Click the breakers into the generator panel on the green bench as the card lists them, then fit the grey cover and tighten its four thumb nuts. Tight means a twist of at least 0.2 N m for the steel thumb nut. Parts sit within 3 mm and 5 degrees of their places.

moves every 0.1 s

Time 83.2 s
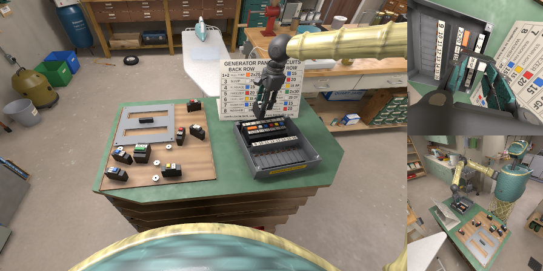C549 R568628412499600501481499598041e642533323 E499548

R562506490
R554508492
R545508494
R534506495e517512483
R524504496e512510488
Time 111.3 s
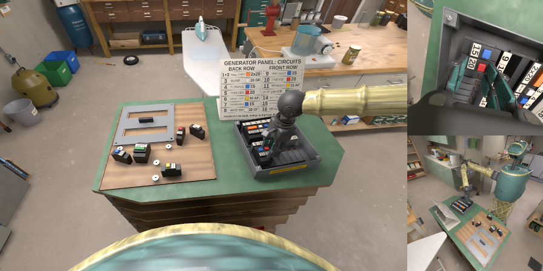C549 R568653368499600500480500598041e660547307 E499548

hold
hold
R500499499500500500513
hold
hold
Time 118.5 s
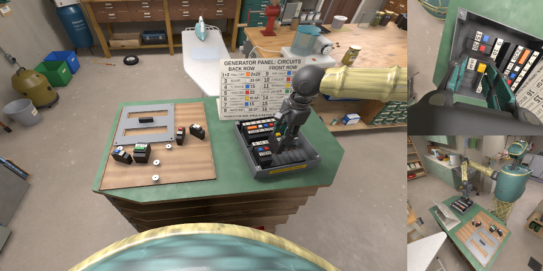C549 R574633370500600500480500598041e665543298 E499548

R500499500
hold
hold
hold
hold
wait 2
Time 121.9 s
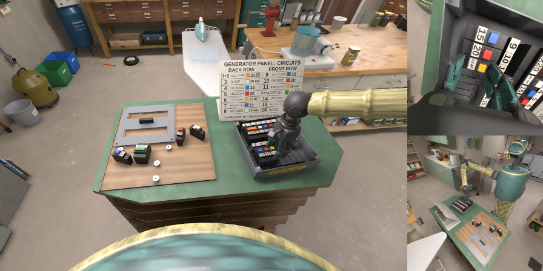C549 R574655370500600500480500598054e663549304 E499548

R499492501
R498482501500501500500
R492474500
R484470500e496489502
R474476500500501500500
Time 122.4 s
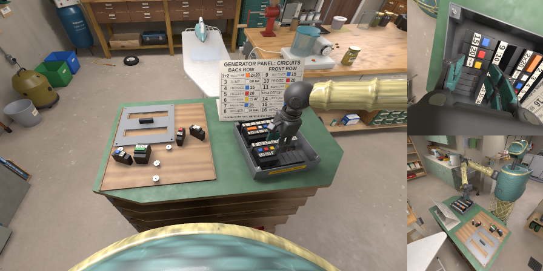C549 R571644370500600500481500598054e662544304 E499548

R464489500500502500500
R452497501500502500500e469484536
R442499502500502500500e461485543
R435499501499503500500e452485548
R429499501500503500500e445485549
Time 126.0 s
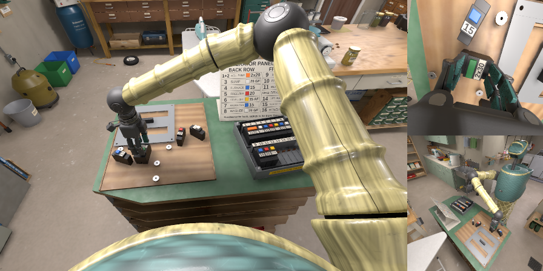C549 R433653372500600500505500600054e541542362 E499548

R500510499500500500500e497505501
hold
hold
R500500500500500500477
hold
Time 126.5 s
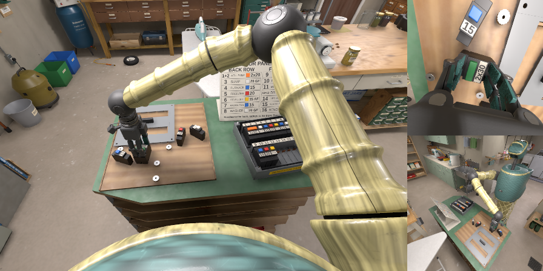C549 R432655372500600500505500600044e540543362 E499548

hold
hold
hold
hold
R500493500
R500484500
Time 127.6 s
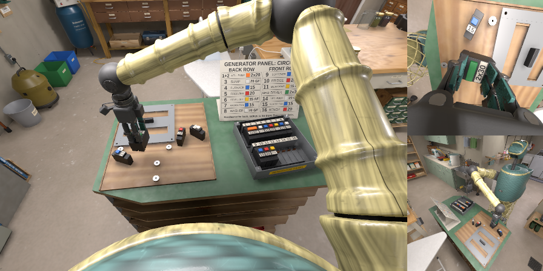C549 R436631372500600501511499599041e547530359 E499548

R528483500500516500500e525482494
R539493500499522500500e533483493
R549497500499527500500e539482490
R559499499500533500500e547480487
R566498498500537499500e551478483
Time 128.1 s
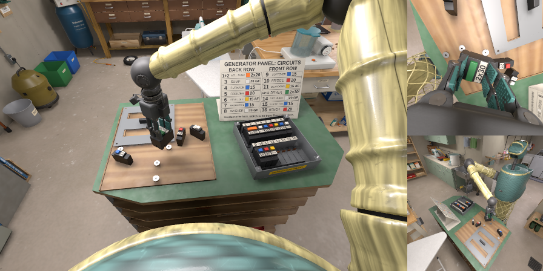C549 R462628372499600501559500581041e567520354 E499548

R570498498499540499500e554478479
R572499499499541500500e554480476
R572499499500541500500e554481473
R572499499500541499500e552483470
R572499498499541499500e550485468
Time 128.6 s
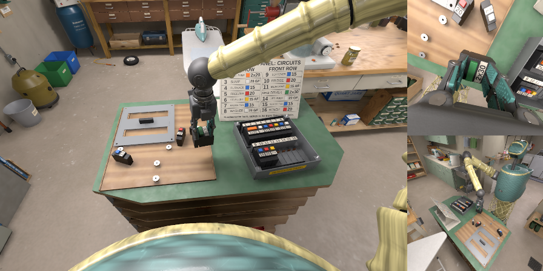C549 R502628371499600501599501516041e597509340 E499548

R573499499499541499500e550487465
R572499499499541499500e548489464
R572500499499541499500e546492462
R572502499500541499500e544494461
R571504499500541499500e542497461
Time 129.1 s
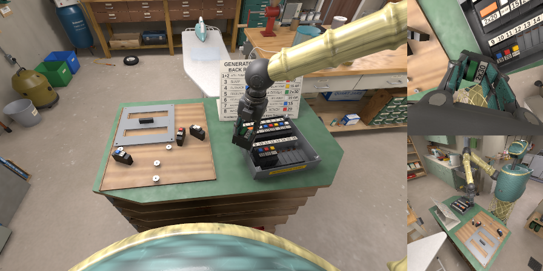C549 R542629371499600500581501441041e625504319 E499548

R569504500500539499500e537499463
R565506500500536499500e532501465
R556507500500532499500e526503471
R547506500499527498500e519503478
R536505501499521498500e513502484
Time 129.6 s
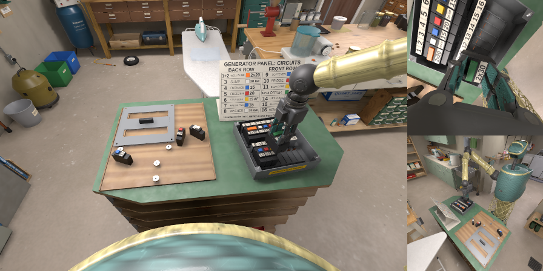C549 R573633371499600500532500405041e643506302 E499548

R526504501500515499500
R516502500500509499500
R508500500500505499500
R503499501
hold
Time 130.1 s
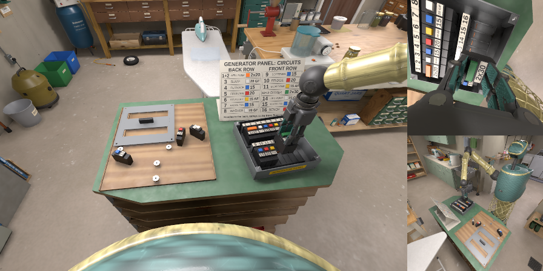C549 R580634371500600500519500402041e646506298 E499548

hold
hold
hold
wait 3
R500511500
R500523501e498508514
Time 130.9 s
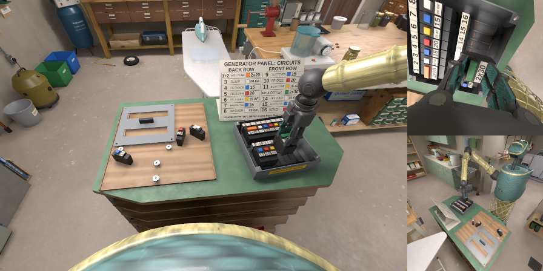C549 R580638371500600500520500402041e645507300 E499548

R500529501e498511516
R499528500e496511516
R499523499e496509513
R499517499e496506511
R499513499e498505508
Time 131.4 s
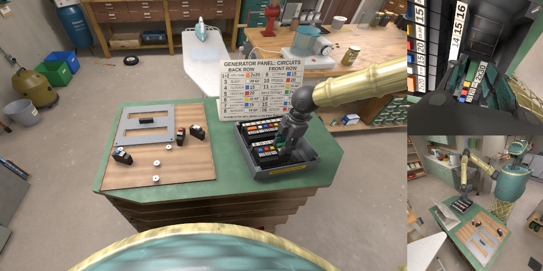C549 R580651371500600500520500402041e643512308 E499548

R499512500e498505507
R500512500e498506507
R499510500e498505507
R499509500
R499508500
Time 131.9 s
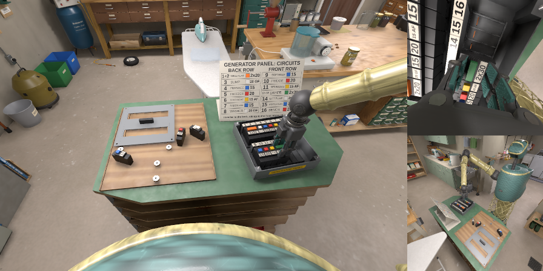C548 R580654372500600500520500402041e642514311 E499548

R499502500
R499497500
R499495500
R499495500
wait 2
R499498499
hold
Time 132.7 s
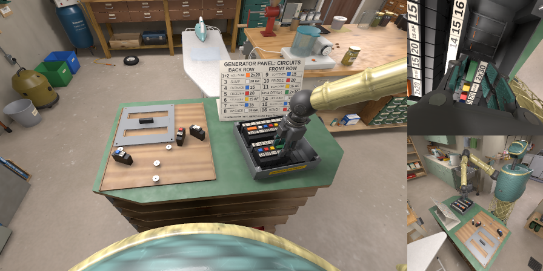C549 R580654371500600500520500402041e642513310 E499548

hold
hold
R499499500
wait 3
R500499499500500500512
hold
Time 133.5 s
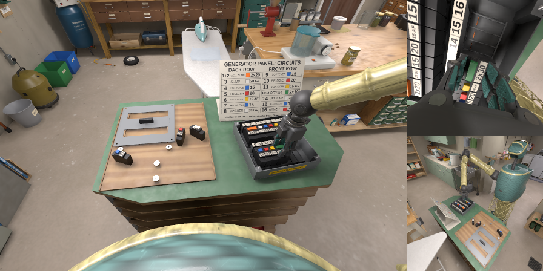C549 R580654371500600500520500402051e642513310 E499548

hold
R499500500
R499498500
R498490500
R496480501500499500496
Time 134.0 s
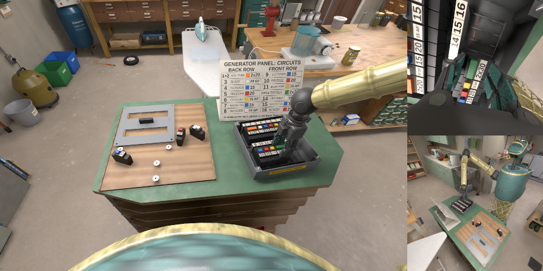C549 R580652371500600500520500402053e642512309 E499548

R490472503500498500500e500490491
R482471505500496500500e496490496
R472481509500493500500e485491510
R462492513500491500500e475495523
R450498516500489500500e467498533
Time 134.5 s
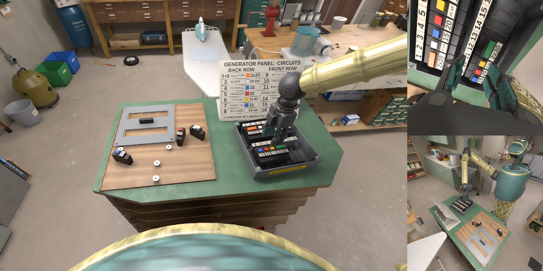C549 R565641376500600500532500405049e636507311 E499548

R442499519500487500500e460500539
R435499521500485500500e454502542
R430500522500484500500e451505542
R427500523500483501500e449508540
R428501524500483501500e448511537
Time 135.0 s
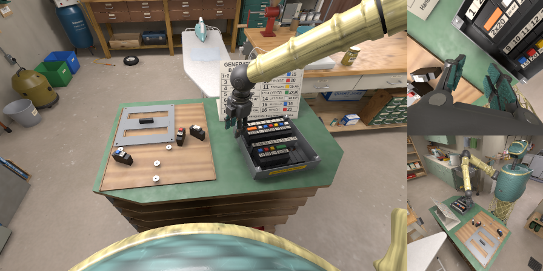C549 R527641388501600499558499419049e609508334 E499548

R430502523501483501500e450514533
R433503521501485501500e453516530
R442506519501487501500e457517526
R451509517501488501500e463516521
R463509513501491501500e471515516
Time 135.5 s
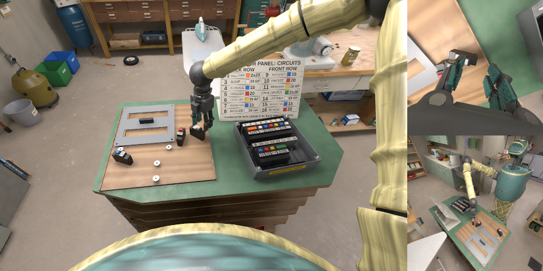C549 R495644398501600500577499437049e584517349 E499548

R473507509501494501500e480512511
R484505505501496501500
R492502503
R497501502500499500500
hold
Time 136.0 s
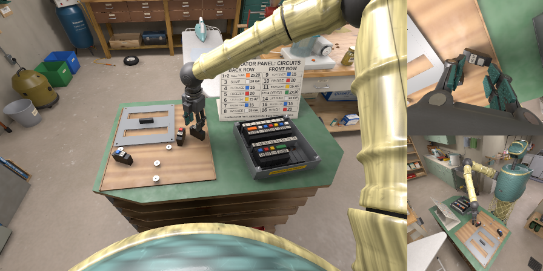C549 R488646400500600500581500441049e577521353 E499548

hold
hold
R500510500
R500520500
R500522500500501500500
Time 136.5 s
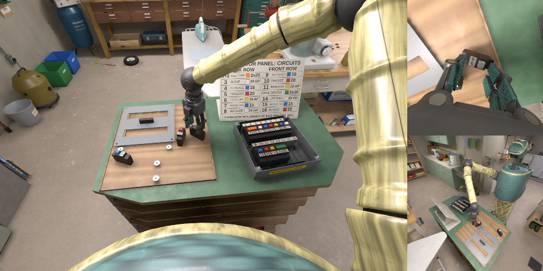C549 R488652400500600500580500441049e575523354 E499548

R500516501e499510505
R500509500e501507503
hold
hold
R500499499500500500481
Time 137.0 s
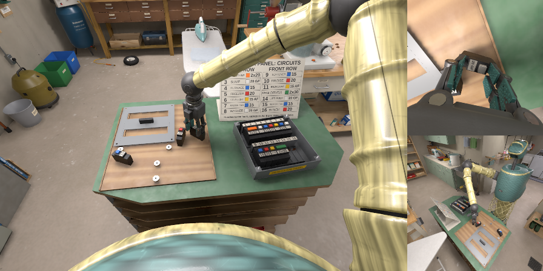C549 R488655400500600500580500440049e575526356 E499548

R500500499
hold
hold
hold
hold
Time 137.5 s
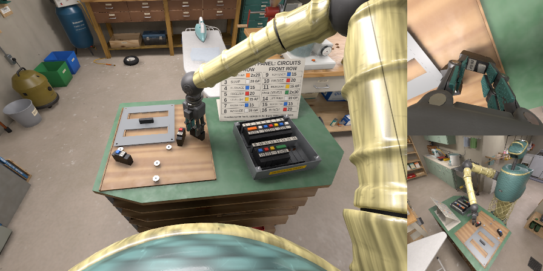C549 R488655400500600500580500440041e575526356 E499548

R500494500
R500485500
R500469500e508484491
R500455499500499500500e512479487
R504450499500497500500e516477485
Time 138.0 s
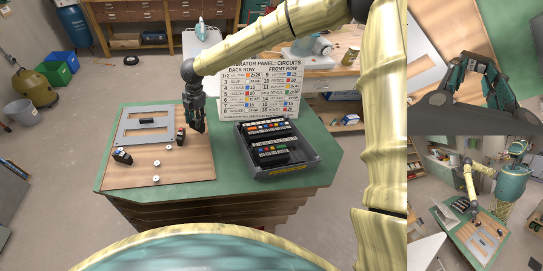C549 R489640400500600500581500441041e578519352 E499548

R509455497500494500500e519480485
R516469496500489500500e524488487
R525483493500483500500e530497489
R536494491500476500500e539504489
R545498488500471500500e548507486
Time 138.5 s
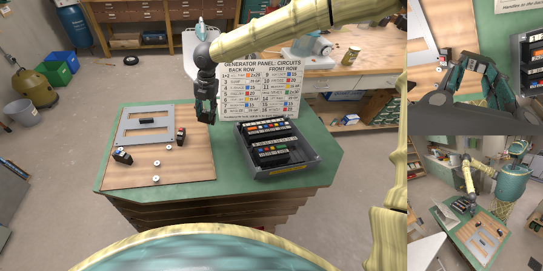C549 R501628397500600501593501464041e594514344 E499548

R553499486500465500500e556512482
R559499484500461499500e560514477
R563500483499458499500e562516472
R564500483499457499500e562518467
R565500483500457499500e561521463
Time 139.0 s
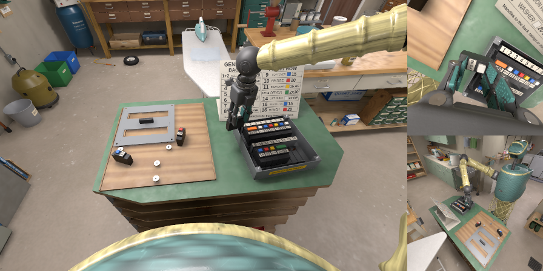C549 R537628388499600500589500545041e628522330 E499548

R565500483500457499500e558522459
R564501483500457499500e554523457
R562502484500458499500e549524456
R560504485500460499500e543525456
R557506485500461499500e539527456
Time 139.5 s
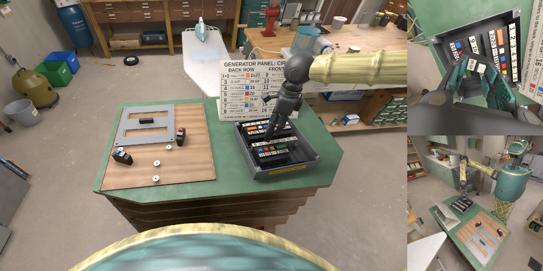C549 R572630379499600501529500596041e657536306 E499548

R551507487500465499500e532526460
R544509489500471499500e525523466
R534509491499477499500e518518474
R524506494500483499500e512512481
R514504497500490499500e507508489
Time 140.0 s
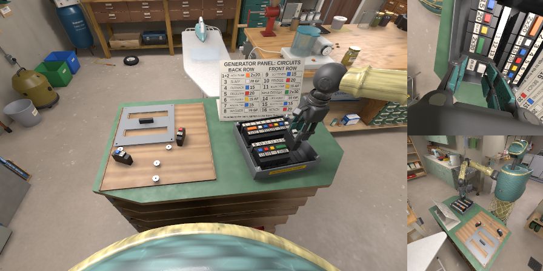C549 R592634374499600500483500599041e671547288 E499548

R508502498500495499500
hold
R500499500500499500500
hold
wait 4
R498499500
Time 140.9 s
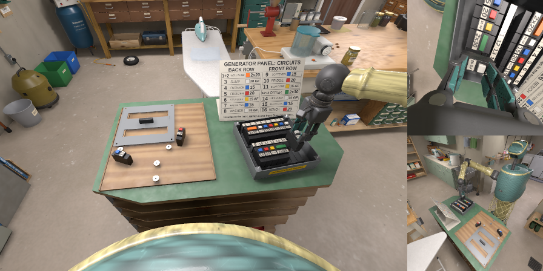C549 R593634374500600500480500598041e672549287 E499548

hold
hold
hold
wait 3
R500511499
R500523499500501501500
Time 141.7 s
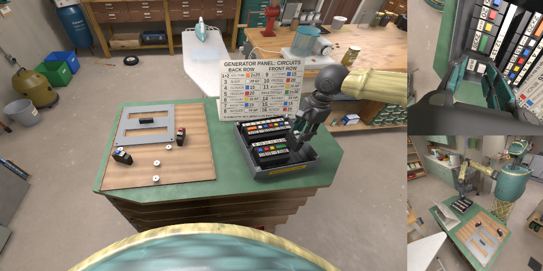C549 R593636374500600500480500598041e672549287 E499548

R500529499
R499529499
R499524499e499508506
R499518500e500507504
R499514500e499505504
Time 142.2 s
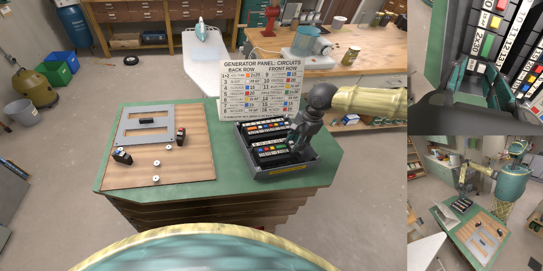C549 R593651374499600500481500598041e671552291 E499548

R499513499
R499512500
R499511500
R499510500
R500509500
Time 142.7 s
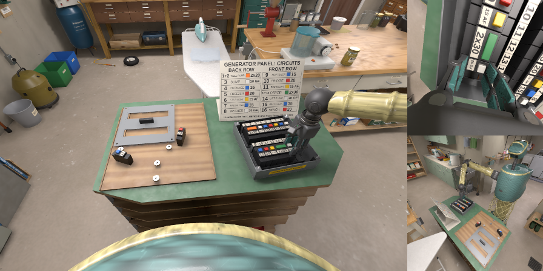C548 R593655375500600500481500598041e671553293 E499548

R500503500
R500497500
R500496500
hold
hold
R499499499
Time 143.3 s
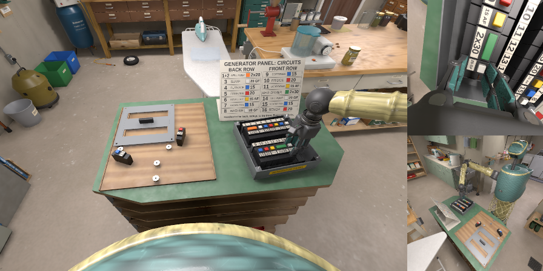C549 R593654374499600500481500598041e670553292 E499548

hold
hold
hold
R499499499500500500513
hold
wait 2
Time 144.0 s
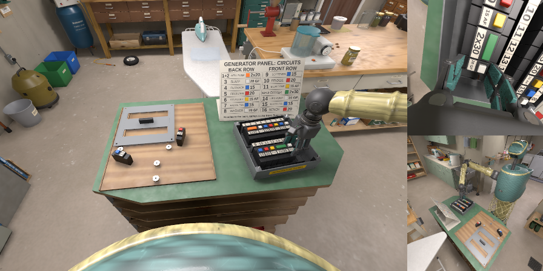C549 R593654374499600500481500598054e670553292 E499548

R500497500
R499489500
R496480500500499500500
R490472500500498500500
R482473500500497500500
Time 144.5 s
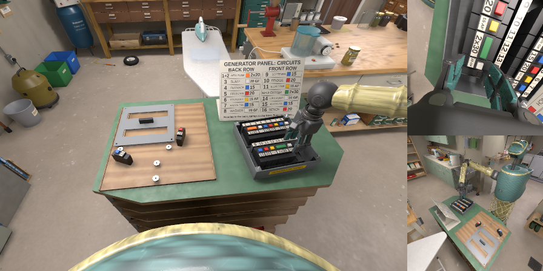C549 R591646374499600500479499598054e670550291 E499548

R473482500500495499500e490488515
R463492499499494499500e485489525
R453497499499492500500
R444499499500491500500
R436499498500490500500e464481545
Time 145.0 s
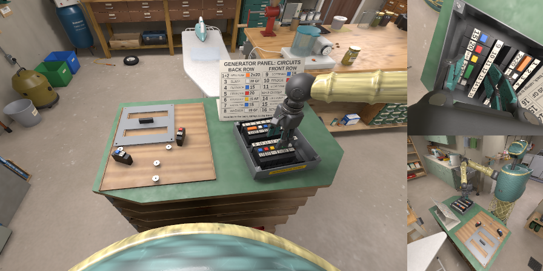C549 R569641373500600500467500594054e659541306 E499548

R431499498500488501500e458484548
R429500499500488501500e454486549
R429500499500488501500e449488548
R428500498500488501500e446490545
R428499498501488501500e444492542
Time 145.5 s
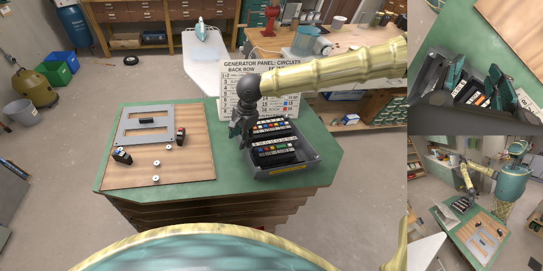C549 R530641372500600500446500584054e632533332 E499548

R428499498501488501500e442495539
R429500499500488501500e440498536
R429500500500488500500e438500533
R428500500500488501500e437502529
R428500499500488501500e437504525
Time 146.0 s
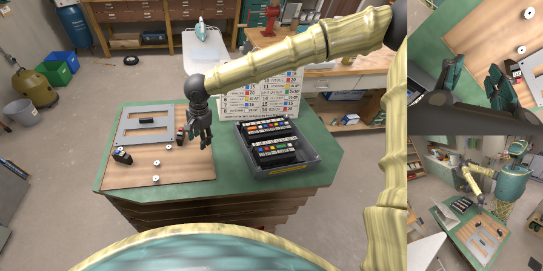C549 R491641371500600500428501570054e597531352 E499548

R428500499501488501500e437506522
R428501499501488501500e436508519
R428503499500488501500e436511515
R429504500500488501500e436514512
R430504500501488501500e437514508
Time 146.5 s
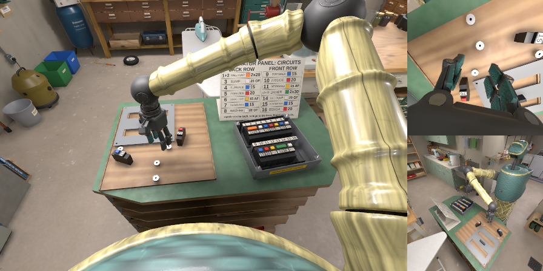C549 R451642370501600499414501551054e561536361 E499548

R433504500501488501500e440516505
R439505499501490501500e446517502
R447504500501491501500e453513499
R458504501501493501500e462512498
R469503501501495501500e472510498
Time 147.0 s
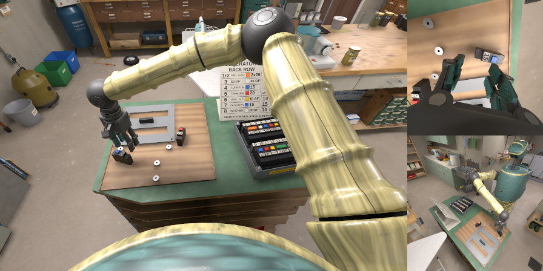C549 R420645369501600500406501535054e533544362 E499548

R478502501501496501500e481507498
R487501501
R494500501500499500500
hold
hold
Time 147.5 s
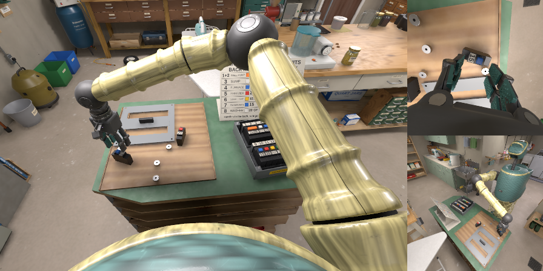C549 R413645369500600500405500531054e526546361 E499548

hold
R500500500
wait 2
R501500500
hold
R500500500
hold
